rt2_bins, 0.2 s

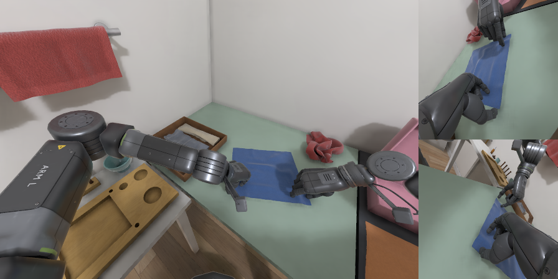R 452 -227 798, 15 11 -98, -14 99 8, 23, tips 15 21 124, 16 74 125, 7 43 73, -10 41 63, -22 39 58. L 441 -9 802, 6 6 -100, -68 74 0, 24, tips 15 -20 124, 15 -74 126, 7 -44 73, -10 -41 64, -22 -39 59. Base. Head 12 32. Camera 170 17 1264, 73 17 -66, 20 -98 -4

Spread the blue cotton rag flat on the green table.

0 128 125 129 128 128 128 192 128 128 128 128 128 128 128 128 128 128 128 129 128 128 128 126 130 128 128 128 128 193 128 128 128 128 128 128 128 128 128 128 128 129 128 128 128 128 128 128 128 128
